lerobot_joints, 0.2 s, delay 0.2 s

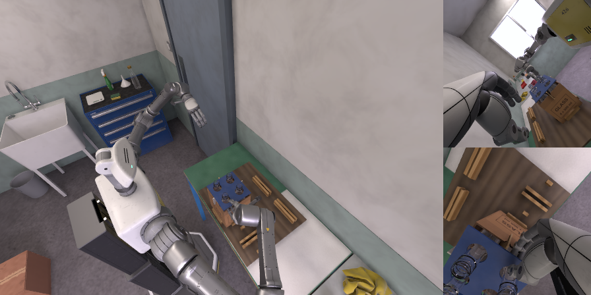R joints 18 82 -17 131 -78 68 -37, 396 -199 230, 13 92 -37, -2 -37 -93, 14, tips 16 35 134, 25 66 135, 7 65 135, -12 66 132. L joints 47 66 -6 109 135 -82 -50, 531 231 405, 12 -47 -87, 27 86 -43, 49, tips 13 -18 134, 25 -83 136, 6 -84 135, -12 -84 132. Torso joints 742. Base. Camera 126 -576 1135, 38 57 -73, 78 -62 -8
{"right_j1.pos": 18.3, "right_j2.pos": 81.8, "right_j3.pos": -17.4, "right_j4.pos": 131.2, "right_j5.pos": -78.4, "right_j6.pos": 68.3, "right_j7.pos": -37.2, "right_grip.pos": 14, "right_thumb_x.pos": 16.0, "right_thumb_y.pos": 34.7, "right_thumb_z.pos": 133.9, "right_index_x.pos": 24.6, "right_index_y.pos": 65.7, "right_index_z.pos": 134.9, "right_middle_x.pos": 7.0, "right_middle_y.pos": 65.0, "right_middle_z.pos": 134.8, "right_ring_x.pos": -11.9, "right_ring_y.pos": 66.3, "right_ring_z.pos": 131.5, "left_j1.pos": 47.3, "left_j2.pos": 66.3, "left_j3.pos": -6.1, "left_j4.pos": 108.8, "left_j5.pos": 134.7, "left_j6.pos": -81.5, "left_j7.pos": -50.4, "left_grip.pos": 48, "left_thumb_x.pos": 13.2, "left_thumb_y.pos": -18.0, "left_thumb_z.pos": 134.0, "left_index_x.pos": 24.6, "left_index_y.pos": -83.4, "left_index_z.pos": 135.6, "left_middle_x.pos": 6.4, "left_middle_y.pos": -83.6, "left_middle_z.pos": 135.5, "left_ring_x.pos": -11.6, "left_ring_y.pos": -84.2, "left_ring_z.pos": 131.7, "t1.pos": 741.8, "forward.pos": 0.0, "left.pos": 0.0, "turn_left.pos": 0.0}

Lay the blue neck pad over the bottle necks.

{"right_j1.pos": 6.8, "right_j2.pos": 87.6, "right_j3.pos": -8.4, "right_j4.pos": 129.1, "right_j5.pos": -72.4, "right_j6.pos": 66.1, "right_j7.pos": -46.4, "right_grip.pos": 29, "right_thumb_x.pos": 14.4, "right_thumb_y.pos": 26.1, "right_thumb_z.pos": 133.9, "right_index_x.pos": 24.7, "right_index_y.pos": 75.7, "right_index_z.pos": 134.9, "right_middle_x.pos": 6.4, "right_middle_y.pos": 75.5, "right_middle_z.pos": 134.9, "right_ring_x.pos": -11.3, "right_ring_y.pos": 76.3, "right_ring_z.pos": 131.5, "left_j1.pos": 47.3, "left_j2.pos": 66.3, "left_j3.pos": -6.1, "left_j4.pos": 108.8, "left_j5.pos": 134.7, "left_j6.pos": -81.5, "left_j7.pos": -50.4, "left_grip.pos": 48, "left_thumb_x.pos": 12.9, "left_thumb_y.pos": -18.5, "left_thumb_z.pos": 134.1, "left_index_x.pos": 24.5, "left_index_y.pos": -83.4, "left_index_z.pos": 135.6, "left_middle_x.pos": 6.3, "left_middle_y.pos": -83.1, "left_middle_z.pos": 135.4, "left_ring_x.pos": -11.6, "left_ring_y.pos": -84.3, "left_ring_z.pos": 131.7, "t1.pos": 741.8, "forward.pos": 0.0, "left.pos": 0.0, "turn_left.pos": 0.0}
